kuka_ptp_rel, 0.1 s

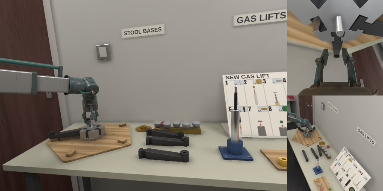R joints 65 79 103 99 34 -70 -80, 455 -575 74, 56 5 -83, -10 100 -1, 41. Torso joints 662. Base. Camera -498 -563 343, 93 -32 -17, -33 -94 -7

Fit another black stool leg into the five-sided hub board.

PTP_REL {A1 1.33, A2 0.69, A3 8.1, A4 8.1, A5 -1.65, A6 -2.63, A7 -2.16}
